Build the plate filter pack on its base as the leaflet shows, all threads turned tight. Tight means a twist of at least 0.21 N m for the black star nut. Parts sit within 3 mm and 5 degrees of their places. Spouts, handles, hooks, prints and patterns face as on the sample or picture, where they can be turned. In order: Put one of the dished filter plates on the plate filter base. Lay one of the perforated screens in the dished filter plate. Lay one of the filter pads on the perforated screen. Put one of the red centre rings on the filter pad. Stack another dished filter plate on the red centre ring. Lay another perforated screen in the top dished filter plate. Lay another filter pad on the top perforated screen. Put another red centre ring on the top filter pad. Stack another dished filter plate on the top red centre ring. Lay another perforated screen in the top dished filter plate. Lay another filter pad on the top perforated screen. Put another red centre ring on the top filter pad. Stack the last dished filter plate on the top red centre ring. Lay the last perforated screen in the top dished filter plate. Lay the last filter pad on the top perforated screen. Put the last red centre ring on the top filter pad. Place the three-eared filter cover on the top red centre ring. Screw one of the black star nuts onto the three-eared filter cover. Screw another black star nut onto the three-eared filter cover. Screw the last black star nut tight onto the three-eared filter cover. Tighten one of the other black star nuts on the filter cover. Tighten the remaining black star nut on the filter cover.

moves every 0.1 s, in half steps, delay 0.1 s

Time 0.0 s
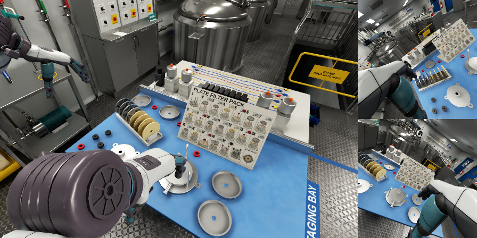C543 R485603297500600500562500578119t521486652i530630654m506630655e462588168 L394599398500600500439500421119t521514652i530370654m506370654e285607404

hold
R500496500 L500496500
R498488499e496488498 L498486499e514506507
R499474497e495472496 L499474497e524504510
R499462497e492458494 L499464497e527496509
R499454497e491450496 L499454497e524484505
R498448499e490446497 L499446497e526478501
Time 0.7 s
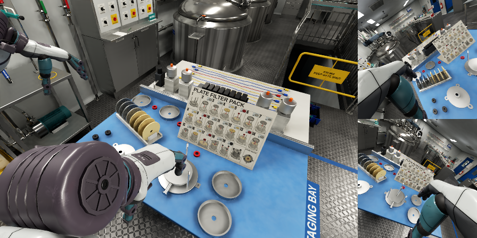C543 R485598297500600501562500578119t521486652i530630654m506630655e461583168 L394595398501600499439500421119t521514652i530370654m506370654e288607405

R498444499501500498500e490444497 L498444499502500501500e523472498
R500452500e490448497 L500452500e516470499
R500456500e493452497 L500456500e512470497
R500456500e494452499 L502458501500500500500e512470497
R500458500e495454497 L500458500e510470498
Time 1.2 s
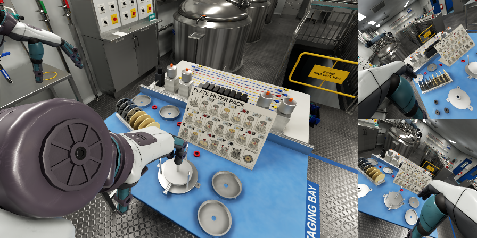C543 R485586297500600501562499578119t521486652i530630654m506630655e459570167 L393582397500600500439500421119t521514652i530370654m506370654e294600405

R500458500e494452499 L500458500e510468498
R500458500e495454497 L500458500e508468497
R500454500e494452499 L500454500e509466495
R500458500e496454500 L500458500e506464496
R500456500e494452499 L502456501e503460495
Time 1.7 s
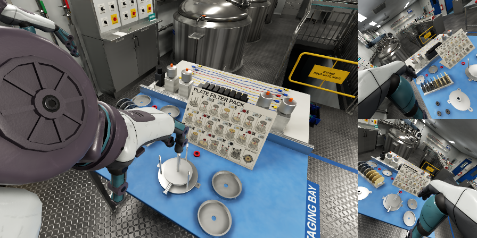C543 R485575297500600501562499578119t521486652i530630654m506630655e458558167 L393571397501600500438500421119t521514652i530370654m506370654e296592404

R500456500e494452499 L500456500e500458496
R500456500e496452500 L500454500e500458496
R500454500e496452500 L500454500e500458496
R502452501e496452500 L500454500e501456494
R502454501e494452499 L500456500e500458496
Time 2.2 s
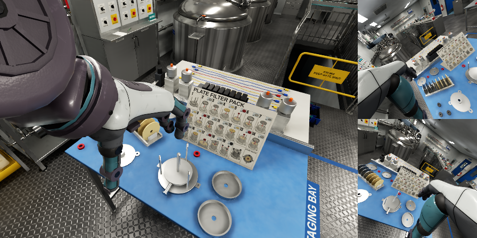C543 R485563297500600501562499578119t521486652i530630654m506630655e456546167 L393559397501600500439500421119t521514652i530370654m506370654e297581403

R500458500e494452499 L500458500e500460496
R500458500e496452500 L502458501e503460495
R501462503e498454499 L502462501e500462496
R501470503e499456497 L503472504e495466497
R503486504499500502500e501470498 L503484504
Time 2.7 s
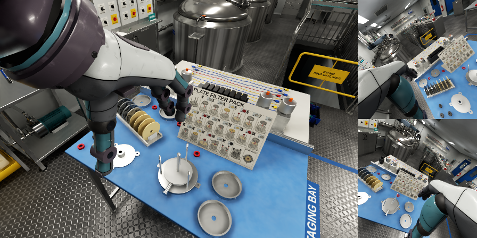C543 R485552297500600501562499578119t521486652i530630654m506630655e455534167 L394549398500600500439500421119t521514652i530370654m506370654e297571402

L503498504
R502504501
hold
hold
hold
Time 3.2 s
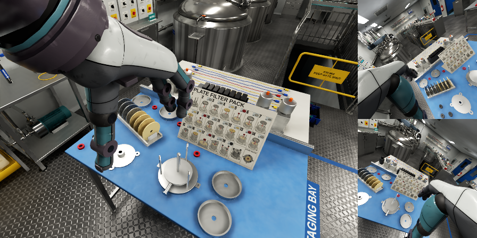C543 R486551298499600500562500578119t521486652i530630654m506630655e455530167 L394547398500600500439500421119t521514652i530370654m506370654e296569402

hold
B503498502
B510492506
B519485513
L509502504499500502500 B529477519
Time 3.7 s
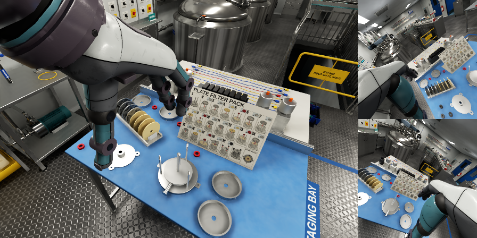C543 R485550298500600501562500579119t521486652i530630654m506630655e457530168 L394547399501600500439501421119t521514652i530370654m506370654e297569402

L513504504 B537471524
B543467527
B545466529
B544466529
B541469527
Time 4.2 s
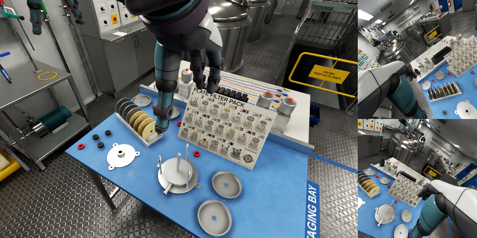C543 R504551318499600500555500584119t521486652i530630654m506630655e485530186 L404547410500600500446500416119t521514652i530370654m506370654e306569405

B535473523
B527480517
B517487511
hold
hold
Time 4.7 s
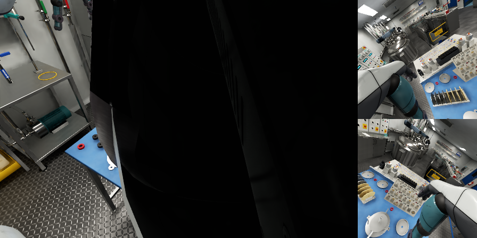C543 R518551337499600500549501587119t521486652i530630654m506630655e508530203 L412548422500600500452499412119t521514652i530370654m506370654e313569409

hold
hold
hold
hold
hold
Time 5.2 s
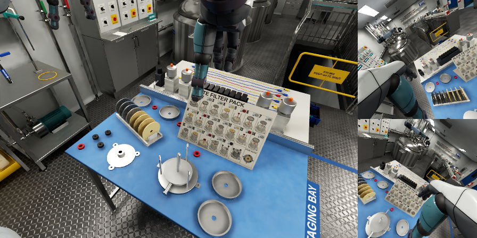C543 R516550336500600501548500587119t521486652i530630654m506630655e508530203 L409547421500600500452500412119t521514652i530370654m506370654e313569409

hold
hold
hold
hold
hold
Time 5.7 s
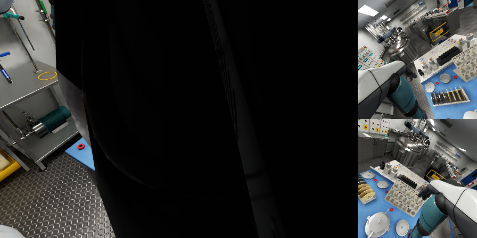C543 R517550336499600500548500587119t521486652i530630654m506630655e508530203 L410547421500600500452500412119t521514652i530370654m506370654e313568409

R504502500
R504500495
R506498492
R510498489500502500500
R515498487e495502487
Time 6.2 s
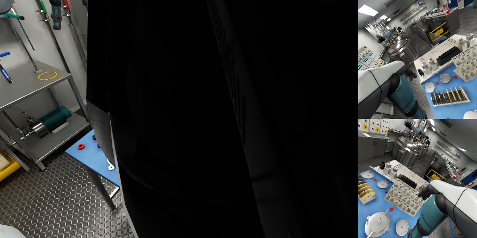C543 R518551336499600500548500587119t521486652i530630654m506630655e508531203 L410547421500600500452500412119t521514652i530370654m506370654e313569409

R519500485502504501500e494502484
R520500481e496506480
R522498477503504499500e497510479
R526500475e497510479
R528498474501504498500e495510478
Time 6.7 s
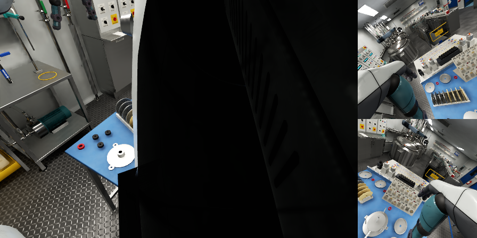C543 R522550332499600502551499586119t521486652i530630654m506630655e508532199 L410547421500600500452500412119t521514652i530370654m506370654e313568409

R532500471503504499500e496512476
R534502467502504501500e497516474
R535502464502504501500e496518471
R536504462502506501500e496518471
R537504460503506499500e497520470
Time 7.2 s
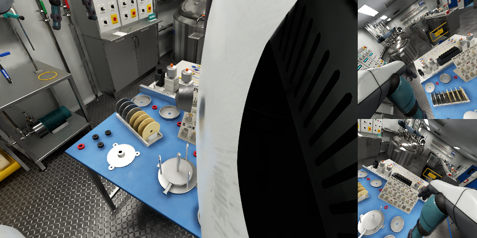C543 R530551324499600504554497584119t521486652i530630654m506630655e507536192 L410547421500600500452500412119t521514652i530370654m506370654e313569409

R538508458503504499500e497522470
R541510457502504501500e497526470
R541512456502504501500e497526470
R541514456502506501500e498528468
R541518456502504501500e498530468
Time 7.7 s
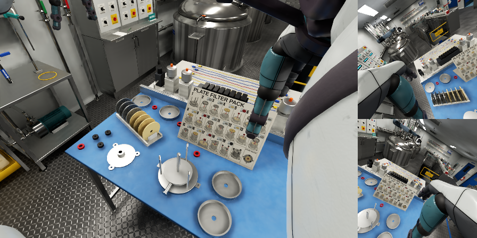C543 R540552314499600506557496582119t521486652i530630654m506630655e507543184 L410547421500600500452500412119t521514652i530370654m506370654e313569409

R541520456504504502500e499532470
R540522455503504504500e499534470
R540524455503504504500e501536471
R541528457e501538474
R540530459502502501500e501540474
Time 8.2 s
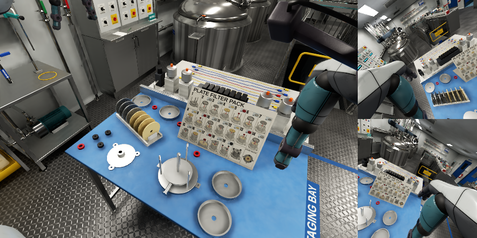C543 R550558303496599510560494580119t521486652i530630654m506630655e507552176 L410547421500600500452500412119t521514652i530370654m506370654e313569409

R538534463503502504500e502542477
R535536464503500504500
R534538466503500504500
R533542469501500503500
R532544475501498503500e508544488
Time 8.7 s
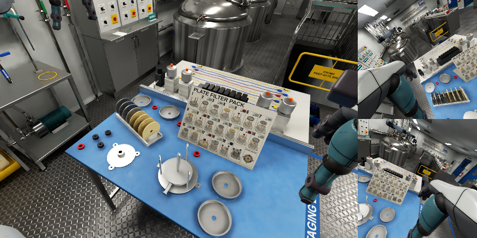C543 R560566293494599513561494579119t521486652i530630654m506630655e508563171 L410547421500600500452500412119t521514652i530370654m506370654e313569409

R527546480500498504500e514550494
R528546484502496505500e515552496
R527546486501496503500e512548494
R524548492501494503500e513546500
R520546496501494503500e514544503
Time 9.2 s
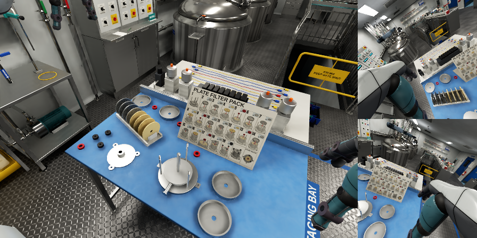C543 R567578288490598515559494580119t521486652i530630654m506630655e510575168 L410547421500600500452500412119t521514652i530370654m506370654e313569409

R518548500501494503500e515544505
R517546506501494503500e516542508
R515546510499492502500e515538510
R514544513499492502500e519538516
R510542516499492502500e517538515
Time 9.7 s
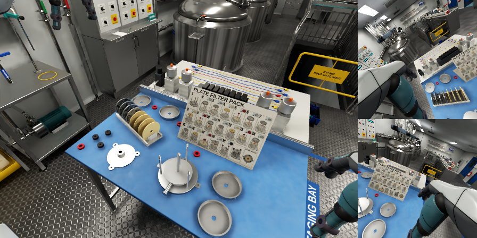C543 R571589289487598515555494584119t521486652i530630654m506630655e514585169 L410547421500600500452500412119t521514652i530370654m506370654e313569409

R508540520500492500500e518536518
R507538521500490500500e516532517
R506534525500490500500e520528523
R505534527498490499500e518524522
R504532529499490497500e519520525
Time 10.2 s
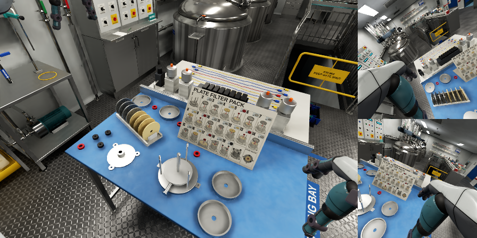C543 R573599293485598514548495588119t521486652i530630654m506630655e518594174 L410547421500600500452500412119t521514652i530370654m506370654e313568409

R503530530499490497500e519522525
R501524530499490497500e517518524
R499522530497488496500e517514524
R499522530497490496500e518508527
R499518530497490496500e516506526
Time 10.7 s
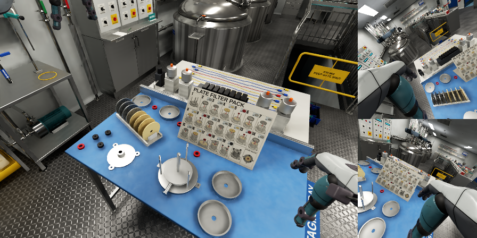C543 R574606301486598511540495592119t521486652i530630654m506630655e522599180 L410547421500600500452500412119t521514652i530370654m506370654e313568409

R499516530497490496500e515504523
R499514529497490496500e514504522
R498512528498490495500e514502522
R499510526498492495500e513502520
R497508525498492495500e513500520
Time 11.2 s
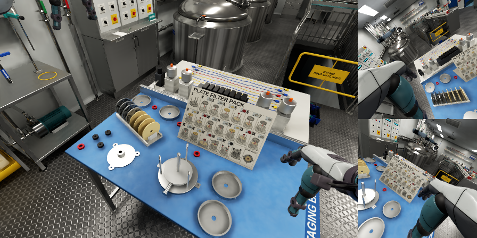C543 R574610308488599508531496595119t521486652i530630654m506630655e526600186 L410547421500600500452500412119t521514652i530370654m506370654e313569409

R498506523498492495500
R498506521496492494500
R498504521495492496500
R498502521497492496500
R500502518498494495500
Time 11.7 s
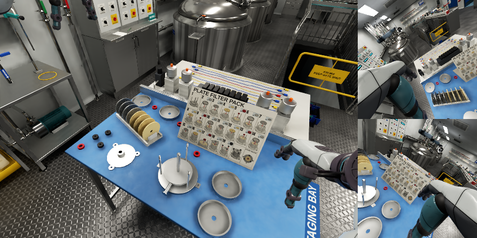C543 R574612314492600505524497597119t521486652i530630654m506630655e529599191 L410547421500600500452500412119t521514652i530370654m506370654e314569409

R500502513498496495500
R498500513498494495500
R498500513497494496500e507492512
R500500513497496496500e506490512
R501500512497496496500e504492511
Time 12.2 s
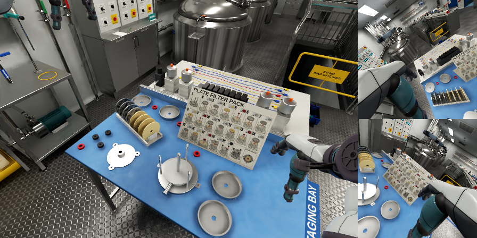C543 R573612317496600502519498598119t521486652i530630654m506630655e530599195 L410547421500600500452500412119t521514652i530370654m506370654e313569409

R500500509497496496500e505498509
R499498506e503498508
R500498504499498497500e502498505
R500500504499498497500e502498505
R500500504499498497500e502498505
